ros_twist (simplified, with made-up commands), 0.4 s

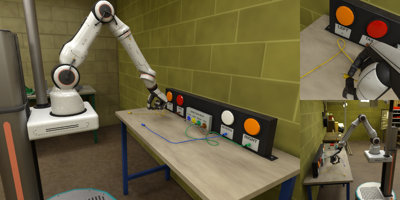R 607 129 68, -16 30 -94, 99 2 -16, 0, tips 24 53 154, 26 78 157, 9 64 89, -14 61 79, -31 60 72. Base. Camera 23 -972 452, 44 87 -24, 89 -45 1

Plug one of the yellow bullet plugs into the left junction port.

twist: {linear: {x: 0.043, y: -0.097, z: 0.005}, angular: {x: -0.10, y: -0.06, z: -0.69}}
gripper: {position: 0.000}
thumb: {thumb_x: 0.000, thumb_y: 0.000, thumb_z: 0.000}
index: {index_x: 0.000, index_y: 0.000, index_z: 0.000}
middle: {middle_x: 0.000, middle_y: 0.000, middle_z: 0.000}
ring: {ring_x: 0.000, ring_y: 0.000, ring_z: 0.000}
little: {little_x: 0.000, little_y: 0.000, little_z: 0.000}
cmd_vel: {linear: {x: 0.000, y: 0.000}, angular: {z: 0.000}}
